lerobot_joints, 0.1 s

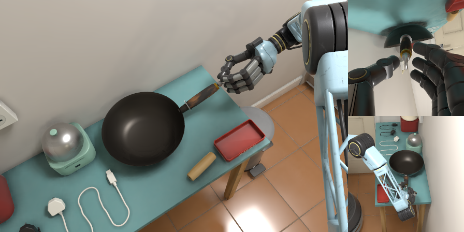R joints 2 65 -13 72 61 103 136, 759 104 134, -39 85 -35, -91 -32 25, 22, tips 0 -24 175, 30 20 178, 0 22 178, -30 21 178. Torso joints 498. Base. Camera 189 244 894, 50 5 -86, -3 -100 -7
{"j1.pos": 1.6, "j2.pos": 65.3, "j3.pos": -13.5, "j4.pos": 72.0, "j5.pos": 60.7, "j6.pos": 102.6, "j7.pos": 136.0, "grip.pos": 15, "thumb_x.pos": 0.0, "thumb_y.pos": -23.6, "thumb_z.pos": 175.1, "index_x.pos": 30.3, "index_y.pos": 20.4, "index_z.pos": 177.8, "middle_x.pos": 0.0, "middle_y.pos": 22.1, "middle_z.pos": 177.9, "ring_x.pos": -30.3, "ring_y.pos": 20.7, "ring_z.pos": 178.0, "t1.pos": 498.4, "forward.pos": 0.0, "left.pos": 0.0, "turn_left.pos": 0.0}

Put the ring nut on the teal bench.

{"j1.pos": 1.9, "j2.pos": 65.6, "j3.pos": -13.2, "j4.pos": 71.7, "j5.pos": 60.6, "j6.pos": 102.8, "j7.pos": 135.0, "grip.pos": 10, "thumb_x.pos": 0.0, "thumb_y.pos": -20.9, "thumb_z.pos": 175.9, "index_x.pos": 30.3, "index_y.pos": 17.1, "index_z.pos": 177.7, "middle_x.pos": 0.0, "middle_y.pos": 17.1, "middle_z.pos": 177.9, "ring_x.pos": -30.3, "ring_y.pos": 15.7, "ring_z.pos": 178.0, "t1.pos": 498.4, "forward.pos": 0.0, "left.pos": 0.0, "turn_left.pos": 0.0}
